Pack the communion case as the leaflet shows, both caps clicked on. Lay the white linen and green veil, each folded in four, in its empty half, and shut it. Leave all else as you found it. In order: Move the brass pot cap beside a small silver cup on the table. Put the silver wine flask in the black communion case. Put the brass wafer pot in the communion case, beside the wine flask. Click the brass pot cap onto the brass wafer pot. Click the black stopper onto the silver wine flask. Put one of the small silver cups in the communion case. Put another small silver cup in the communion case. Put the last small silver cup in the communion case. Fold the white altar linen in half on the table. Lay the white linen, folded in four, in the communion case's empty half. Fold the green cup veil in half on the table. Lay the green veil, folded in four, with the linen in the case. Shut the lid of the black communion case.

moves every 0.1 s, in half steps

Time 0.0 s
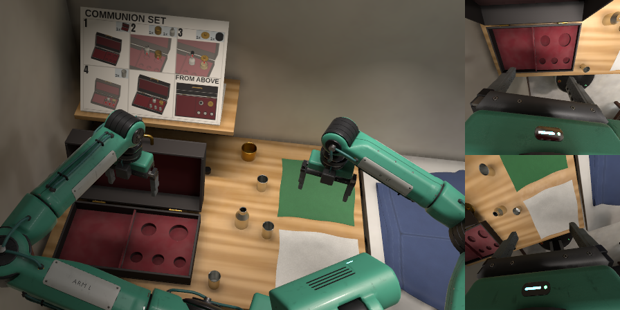C548 R577770458500600500595500469110e651733405 L450767454499600500596501471110e404723374

R502498496 L500498497
B503499505
L502498496 B511498517
B522497533
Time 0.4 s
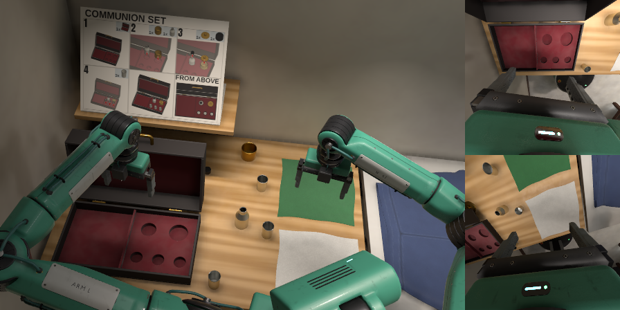C548 R573770461500600500596500473110e650733409 L446767453499600500597501474110e403723373

B533496547
B540495558
R501500502 B545495566
B546495569
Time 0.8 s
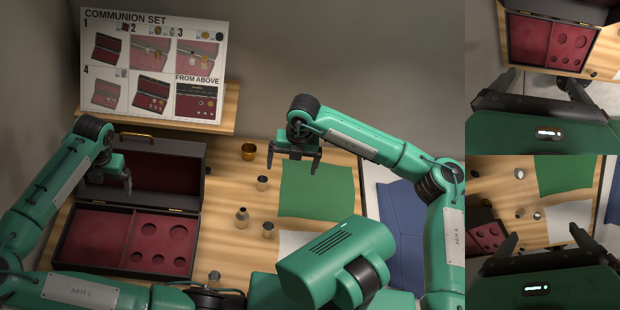C548 R554770480500600500600500490110e639734440 L430767449499600500600501492110e402723363

B544495566
B540495560
B533496550
B524497536
